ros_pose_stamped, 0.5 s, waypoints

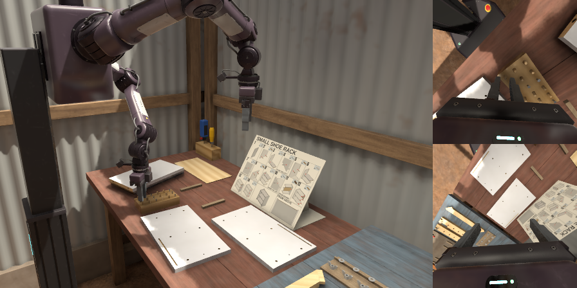R 485 -340 451, 0 0 -100, 70 71 0, 110. L 257 54 74, 0 0 -100, 74 67 0, 20. Base. Camera -189 -1127 711, 55 78 -31, 82 -57 1
right_pose: {position: {x: 0.4845, y: -0.3402, z: 0.4512}, orientation: {x: 0.381, y: 0.925, z: 0.000, w: 0.000}}
right_gripper: {position: 0.1100}
left_pose: {position: {x: 0.2571, y: 0.0543, z: 0.0745}, orientation: {x: -0.404, y: -0.915, z: 0.000, w: 0.002}}
left_gripper: {position: 0.0197}
base: {forward: 0.0000, left: 0.0000, turn_left: 0.000}

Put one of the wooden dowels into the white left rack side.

right_pose: {position: {x: 0.4846, y: -0.3401, z: 0.4513}, orientation: {x: 0.381, y: 0.925, z: 0.000, w: 0.000}}
left_pose: {position: {x: 0.2582, y: 0.0532, z: 0.0504}, orientation: {x: -0.404, y: -0.915, z: 0.000, w: 0.002}}
